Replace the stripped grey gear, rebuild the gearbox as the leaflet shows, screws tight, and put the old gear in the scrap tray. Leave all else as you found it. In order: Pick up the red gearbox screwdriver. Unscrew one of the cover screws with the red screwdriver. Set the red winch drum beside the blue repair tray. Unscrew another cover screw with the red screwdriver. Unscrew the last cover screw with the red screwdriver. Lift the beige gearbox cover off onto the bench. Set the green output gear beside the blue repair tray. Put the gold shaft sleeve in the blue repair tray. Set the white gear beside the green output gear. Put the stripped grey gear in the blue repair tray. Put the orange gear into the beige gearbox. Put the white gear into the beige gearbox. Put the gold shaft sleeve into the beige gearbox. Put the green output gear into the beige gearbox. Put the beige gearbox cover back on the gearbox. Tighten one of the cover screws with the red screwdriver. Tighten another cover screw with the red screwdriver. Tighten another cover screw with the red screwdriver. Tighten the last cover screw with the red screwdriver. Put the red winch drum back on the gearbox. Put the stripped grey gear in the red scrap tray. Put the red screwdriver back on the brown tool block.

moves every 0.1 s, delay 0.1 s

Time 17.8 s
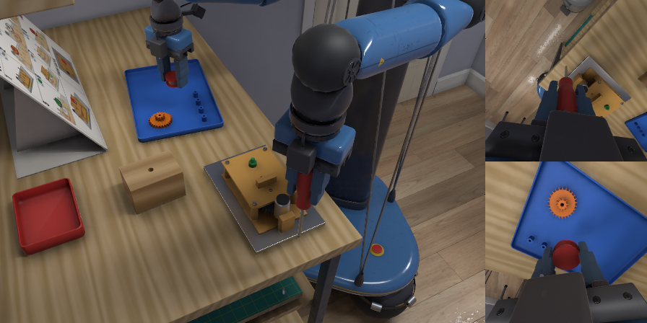C546 R460661475501600499417501555038e535608500 L523632363500600500415500553027e581582417

R485510563
R493511564
R500511565
R506511565
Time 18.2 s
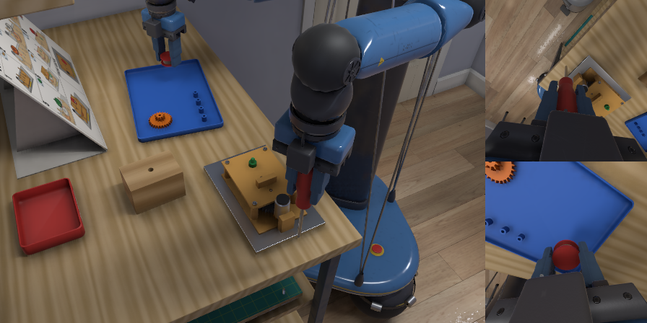C546 R454666502500600499417501555038e534608497 L523632363500600500415500553027e581582417

R511510564
R514510561
R512515548
R509521532
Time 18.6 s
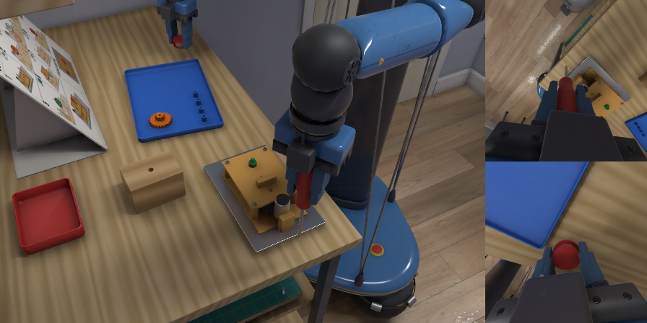C546 R459670529500600499417501555038e532609495 L523632363500600500415500553027e581582417

R505520516
R501517505
R499513501
R499509500
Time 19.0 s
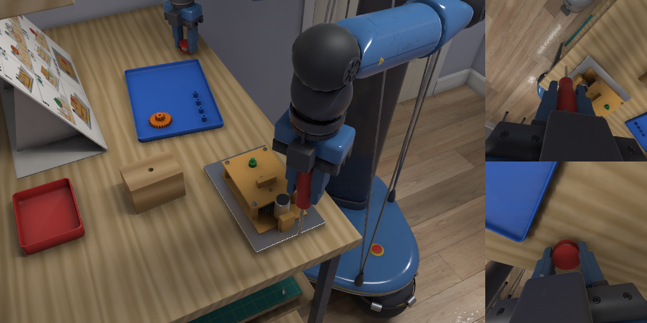C546 R461679535500600500417500555038e530609496 L523632363500600500415500553027e581582417

R500504500
hold
hold
R500500500500500500522 L501499508500515500500
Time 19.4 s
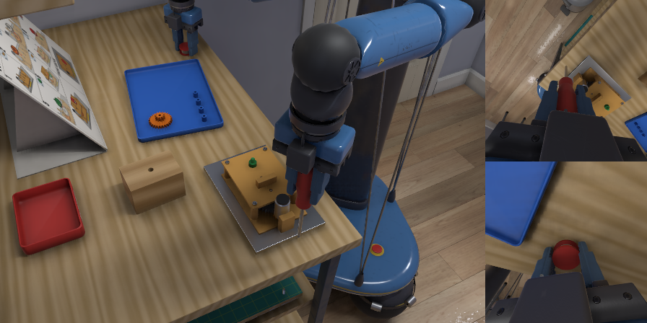C546 R461681535500600500417500555038e529609496 L523632363500600500415500553027e581582417

R500498500 L501498515500531500500
R500489500 L502497520500540500500
R500480499 L502497523500546500500
R497475492 L502497525500549499500
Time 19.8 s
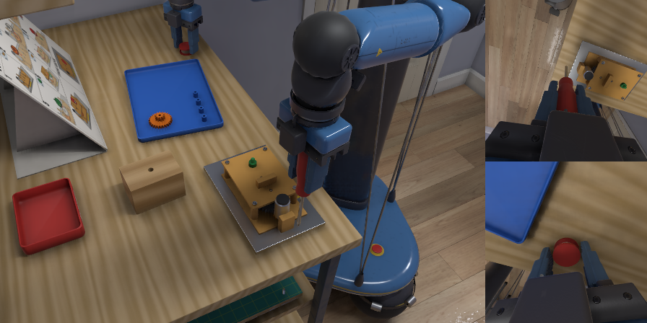C546 R461677535500600500417500555052e530609496 L524631369500600500450500587027e583585421

R494476481 L502497524500549499500
R490482464 L502498523500549500500
R487487450 L502499523501549500500
R487489443 L500499523500549500500
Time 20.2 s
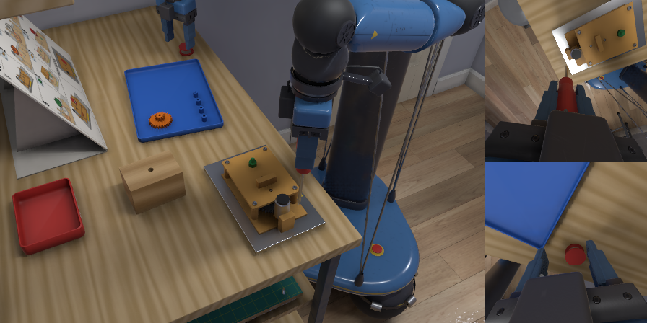C546 R457668523500600500417500555060e532609495 L525630380500600500524500597027e586590427

R490489442 L500499522499549501500
R495489442 L499500522499549501500
R500489441 L498501521498547501500
R506489441 L501507520500539500500
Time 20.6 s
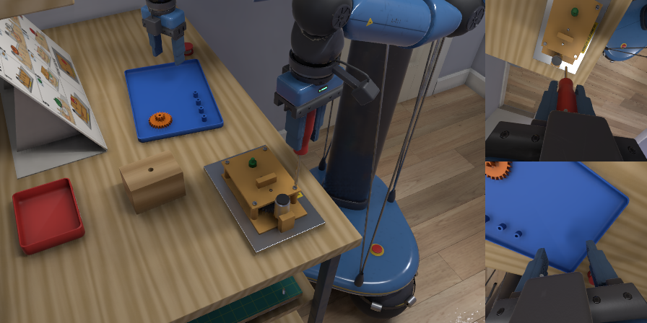C546 R454663497500600501417500555060e534608497 L524630390498600499584502554027e588594433

R512490442 L505512516501528498500
R518491443 L505512509501514498500
R521492447 L502509502
R518494459 L500505500
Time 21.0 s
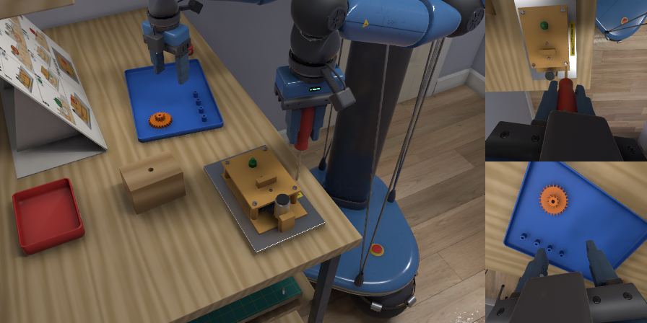C546 R460659472500600501416499555060e534608500 L526635396500600500598500522027e591597437

R513495471 L500501500500500500500
R507498485
R502500496
hold
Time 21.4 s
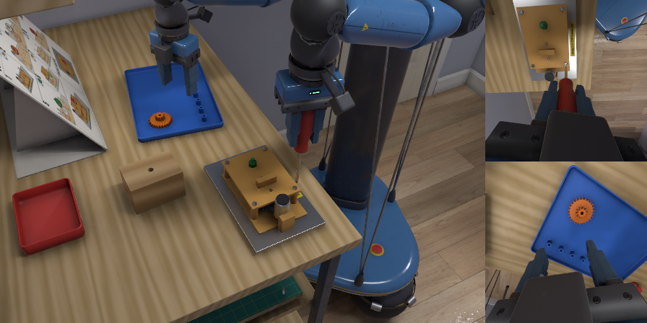C546 R465657461500600501417500555060e534608501 L526636396500600500598500522027e591597437

hold
L499503499
L499507498
L500506499
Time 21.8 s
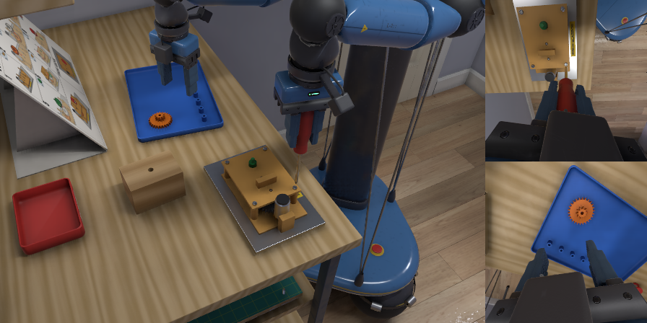C546 R465657461500600500417500555060e534608501 L525637395500600500598500522027e591597437

L500504500500499500500
L500503500500491500500
L500502500500479500500
L501501501500464500500
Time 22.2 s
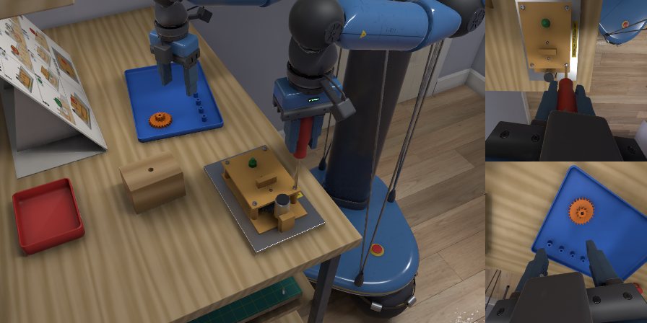C546 R465657461500600500417500555060e534608501 L525639395500600500595500532027e591597437

L501501500500452500500
L501501500500446500500
L501500501500445500500
L501500501500445499500
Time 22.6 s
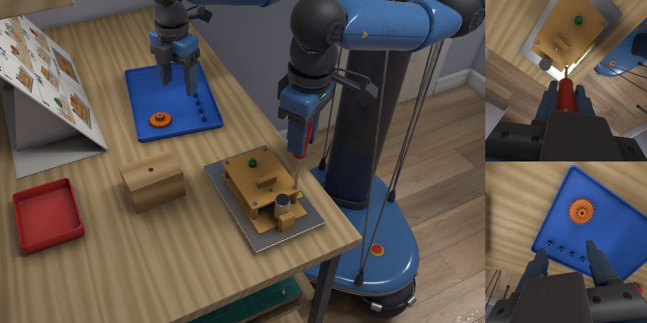C546 R465657461500600500417500555060e534608501 L525639395499600500548500588027e591597437

L500500501500445499500
L500500501501445499500
L501500501501445500500
L501500501501445500500
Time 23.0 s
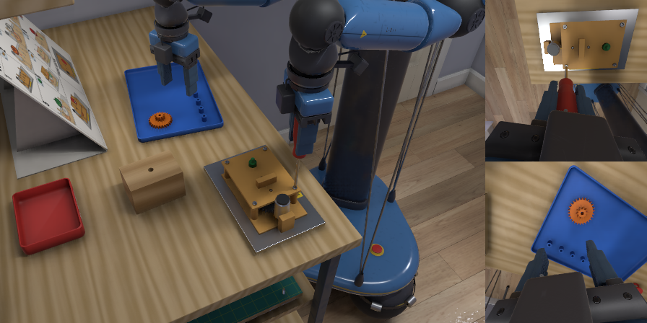C546 R465657461500600500417500555060e533608501 L525639396500600500466500594027e591597438

L500500501501445500500
L500500501501445499500
L499500501501446500500
L499500501501446500500
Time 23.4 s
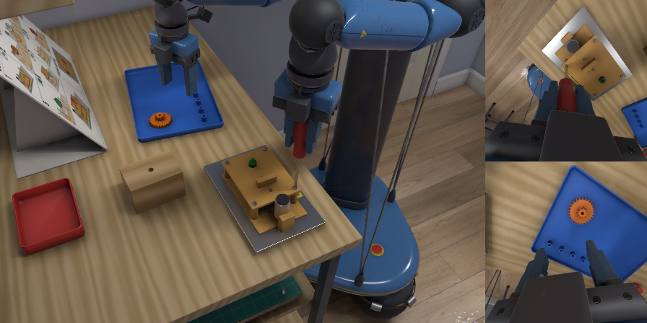C546 R465657461500600500416500555060e534608501 L525639396500600499407500536027e591597438

L500500501501445500500
L500499501501445500500
L499499501501445501500
L499500500500445501500
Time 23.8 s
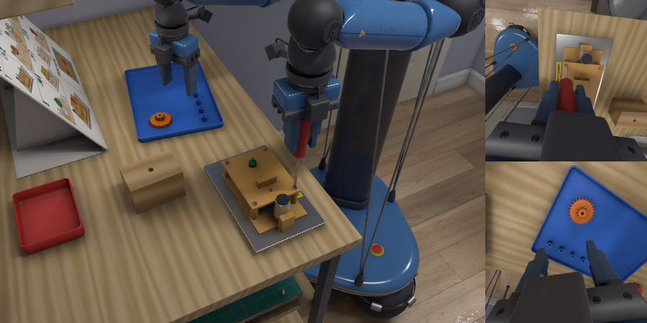C546 R465657461500600500416500555060e534608501 L525639396500600500411500454027e591597438

L499500500500445501500
L499500500500445501500
L499500499500446501500
L499500499500445501500
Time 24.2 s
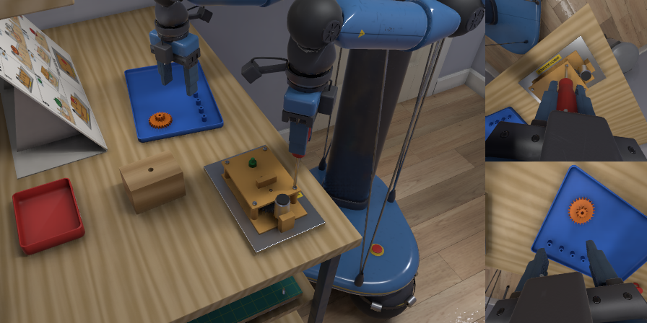C546 R465657461500600500417500555060e534608501 L525639396501600500476500403027e591597438

L499500499500449501500
L499500499500469501500
L499500499500489501500
hold
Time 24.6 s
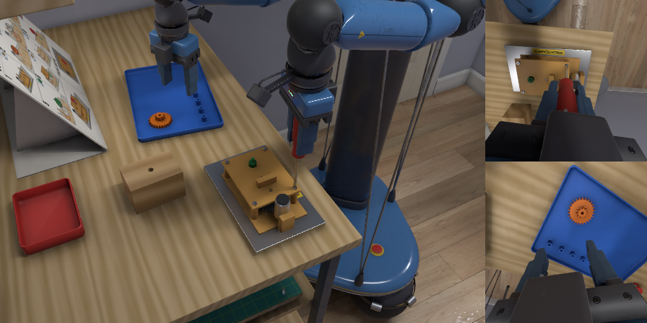C546 R465657461500600500417500555060e534608501 L525639395501600500535500406027e591597437

hold
hold
L499495500
L499492500499505501500
L500493501500525500500
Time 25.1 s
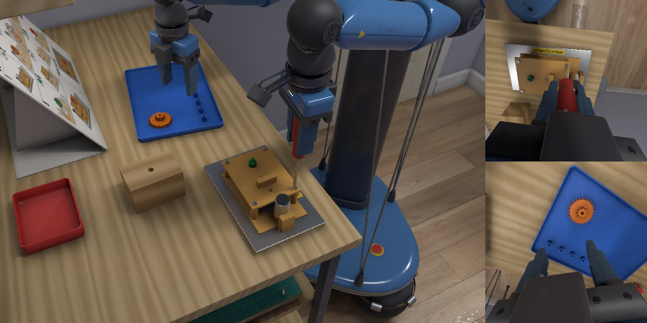C546 R465657461500600500417500555060e534608501 L525638395500600500535500406027e590597437

L500496501500546500500
L500498501500555500500
L501500502500556500500
L501500501500557500500
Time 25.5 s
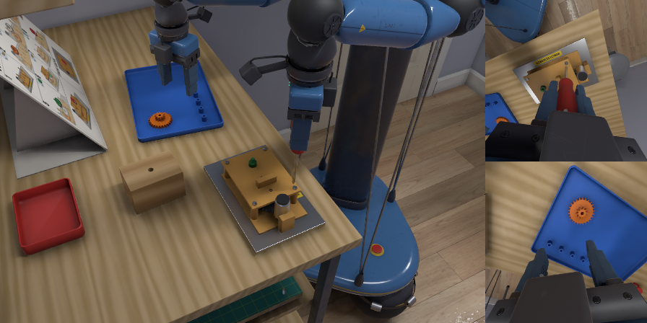C546 R465657461500600500417500555060e533608501 L525636396500600500477500403027e590597437

L501499501500557500500
L501499501500557500500
L501500501500557500500
L501500500500557500500
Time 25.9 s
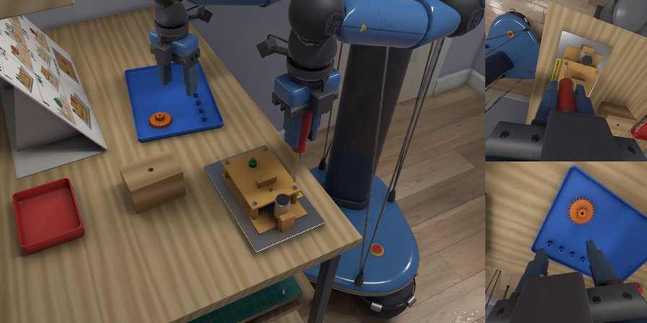C546 R465657461500600500417500555060e534608501 L525636396500600500410500456027e591597437

L501499500500556500500
L502499500500557500500
L502500500500557500500
L501500500500557500500
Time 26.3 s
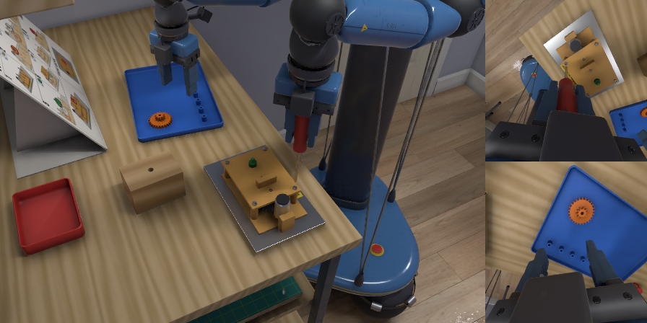C546 R465657461500600500417500555060e534608501 L525636396500600500409500541027e591597437

L501500499499557500500
L500499499499557500500
L500499499500556500500
L500499499500557500500
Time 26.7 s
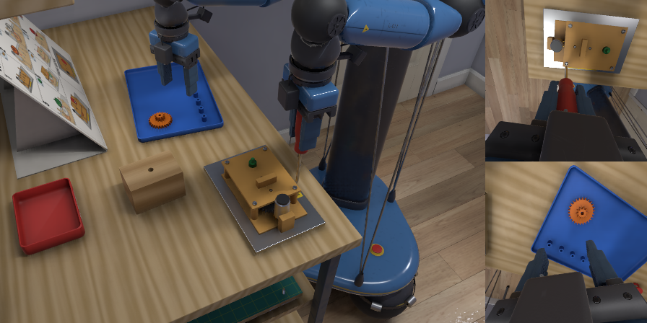C546 R465657461500600500417500555060e534608501 L526636396500600500474500597027e591597437

L500500499500557500500
L500500499499557500500
L500499499499557500500
L499499500500557500500
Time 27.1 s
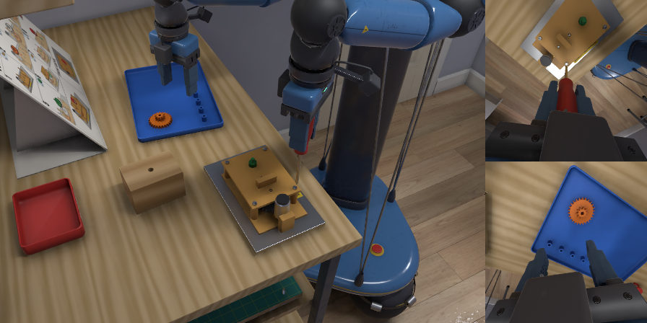C546 R465657461500600500417500555060e534608501 L526636395500600500558500582027e591597437

L499499500500553500500
L500500500500532500500
L500500500500511500500
hold
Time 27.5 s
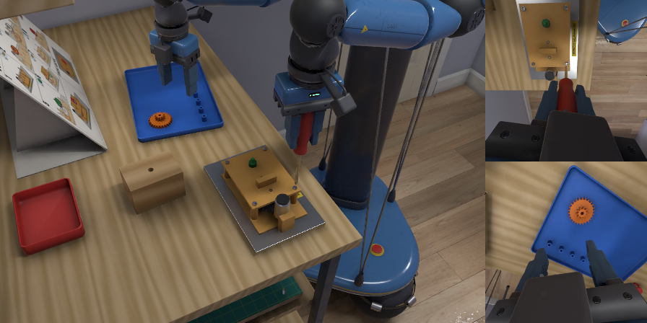C546 R465657461500600500417500555060e534608501 L525636395500600500597500524027e591597437

hold
L500502500
L500505500
L500506500
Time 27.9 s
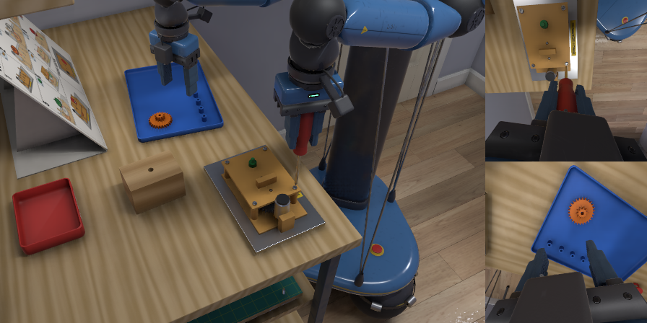C546 R465657461500600500417500555060e534608501 L525637395500600500598500522027e591597437

L500504500
hold
hold
L501500499
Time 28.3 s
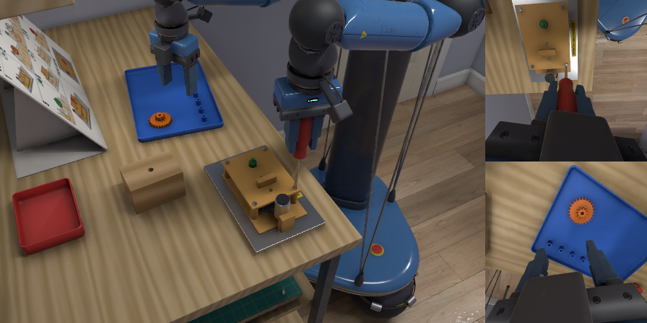C546 R465657461500600500417500555060e534608501 L525639395500600500598500522027e591597437

hold
L501500500
L501500501
L501500502
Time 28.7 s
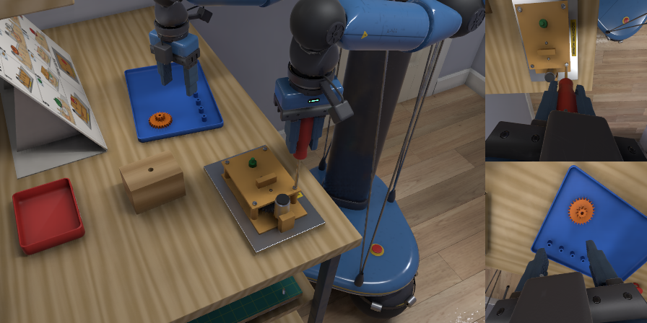C546 R465657461500600500417500555060e534608501 L525639395500600500598500522027e591597437

hold
L500500502
L499500501
hold
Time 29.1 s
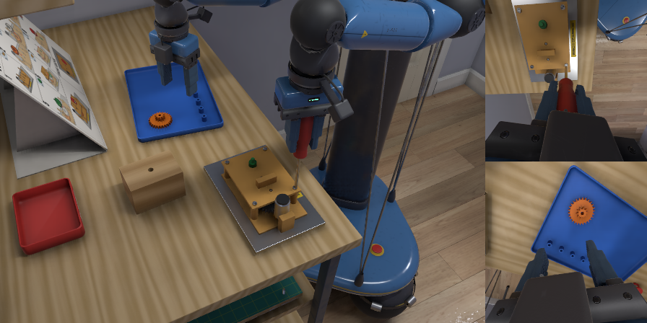C546 R465657461500600500417500555060e534608501 L525639395500600500598500522027e591597437

L499499500
L499499499
hold
hold
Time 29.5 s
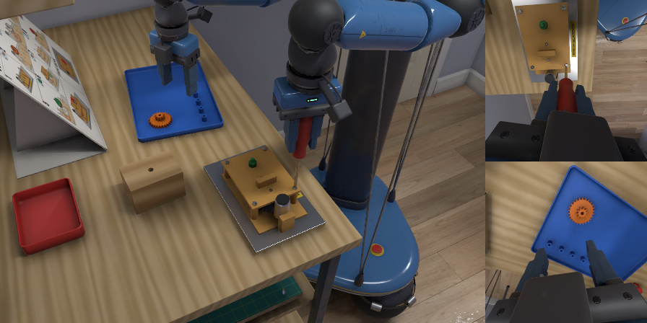C546 R465657461500600500417500555060e534608501 L525639395500600501598500522027e591597437

L500500499
hold
L501500499
hold
L501500500499498500500
L501500500499490500500
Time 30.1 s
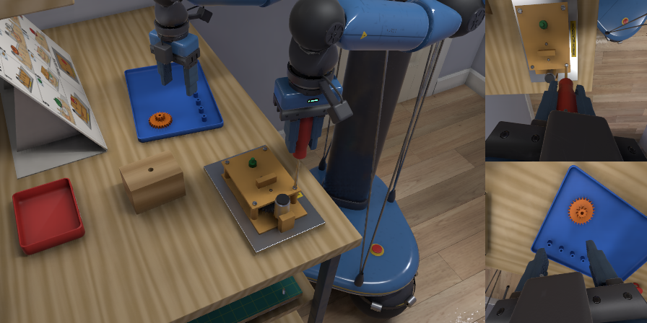C546 R465657461500600500417500555060e534608501 L525639395500600501598500522027e591597437

L501501500499480500500
L501501500499465500500
L501501500500451500500
L501501501500446500500
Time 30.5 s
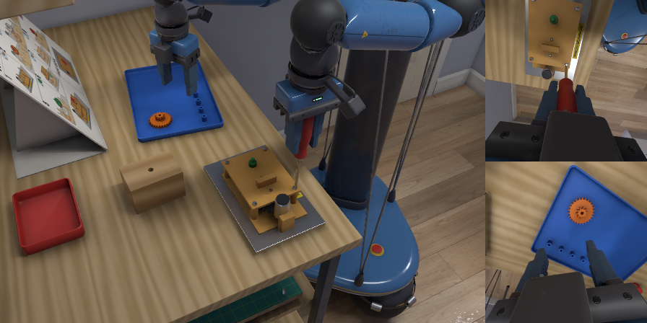C546 R465657461500600500417500555060e534608501 L526639395499600500585501552027e591597437

L501501501500445499500
L501501501501446499500
L501501502501446500500
L501500502500445499500
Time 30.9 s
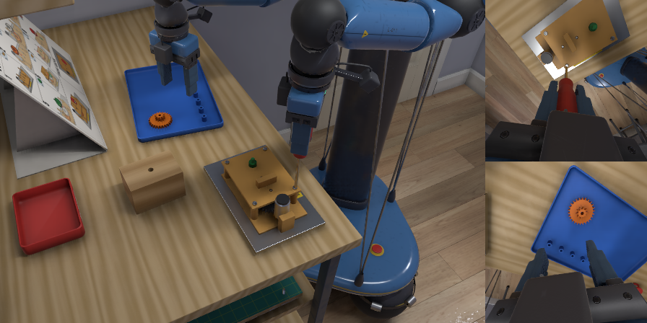C546 R465657461500600500417500555060e533608501 L526639395499600500518501598027e592598438

L501500501501445499500
L500500501501445500500
L500500501501445500500
L499500502501445500500
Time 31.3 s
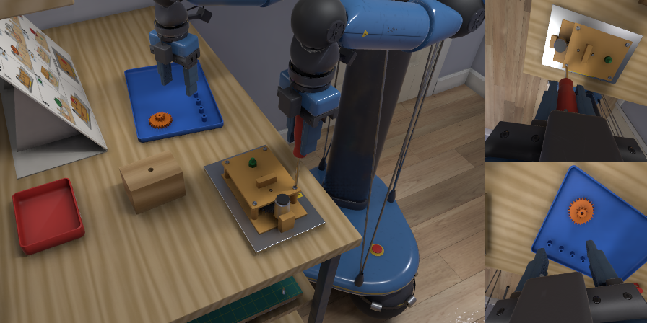C546 R465657461500600500416500555060e533608501 L526639396499600499438500578027e592598438

L499500502501445500500
L499500501501445500500
L499500501501445501500
L498500501501446501500
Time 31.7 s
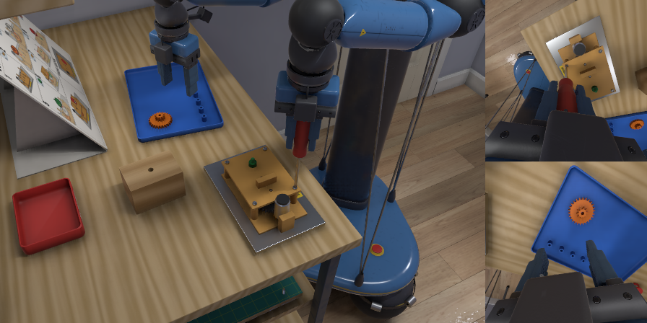C546 R465657461500600500416500555060e534608501 L525639396500600499400500504027e591598438

L499500500501445501500
L499500500501445501500
L499500500501445501500
L498500499501445501500
